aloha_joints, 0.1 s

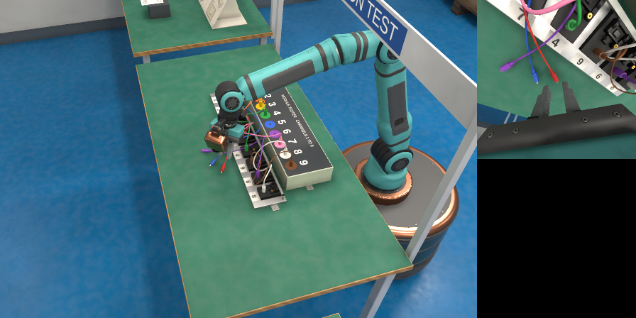R joints -6 12 94 10 66 -53, 794 113 874, 11 18 -98, -82 57 1, 24. Base. Camera 925 1175 1962, -11 -68 -72, -99 17 0
[-0.104, 0.214, 1.649, 0.179, 1.147, -0.929, 0.22, 0.000, 0.000, 0.000]

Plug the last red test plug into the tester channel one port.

[-0.084, 0.215, 1.662, 0.252, 1.129, -1.044, 0.22, 0.000, 0.000, 0.000]
